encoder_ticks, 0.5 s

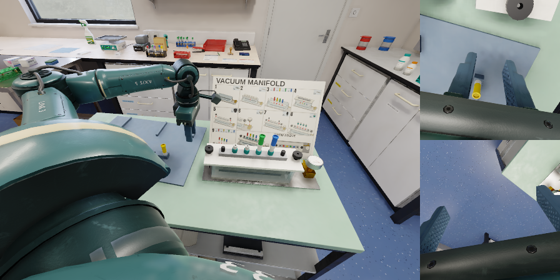R joints 151 26 -119 87 -38 97 -130, 397 -126 442, 0 0 -100, 0 100 0, 110. L joints 69 90 -69 111 -90 90 -32, 357 452 144, 0 0 -100, -80 -61 0, 34. Torso joints 476. Base. Head 47 40. Camera 87 63 513, 52 56 -64, 74 -68 0
3763,2338,690,3039,1617,3154,575,110,2838,3076,1260,3311,1024,3071,1684,34,476,0,0,2048,2587,2504

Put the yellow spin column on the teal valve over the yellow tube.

3763,2337,690,3036,1617,3156,574,110,2816,3231,1148,3261,1043,2937,1459,34,474,0,0,2048,2585,2504
